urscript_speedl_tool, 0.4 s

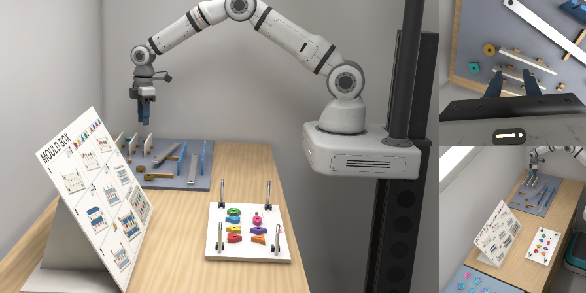R -248 426 1858, 0 100 0, 45 -1 -89, 38. Base. Camera 537, 1 27 96, 100 -4 0

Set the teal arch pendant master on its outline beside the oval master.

speedl(in_tool([-0.014, -0.214, 0.051, 0.01, 0.00, 0.12]), a=5)
rq_move(167)
set_base([0.000, 0.000, 0.000])
